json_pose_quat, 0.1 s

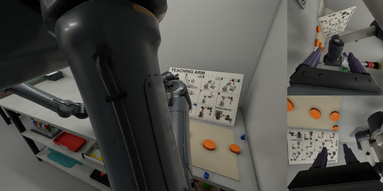R 401 -197 236, 67 21 -72, -38 92 -9, 51. L 373 47 141, 58 -82 -1, -2 -3 100, 84. Base. Camera -113 -387 585, 74 44 -51, 49 -87 -5
{"right": {"position": [0.401, -0.197, 0.236], "rotation": [0.375, -0.198, 0.905, 0.034], "gripper": 0.051}, "left": {"position": [0.373, 0.047, 0.141], "rotation": [0.667, 0.680, 0.203, 0.225], "gripper": 0.084}, "base": [0.000, 0.000, 0.000]}

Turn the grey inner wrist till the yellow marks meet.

{"left": {"position": [0.384, 0.032, 0.141]}}
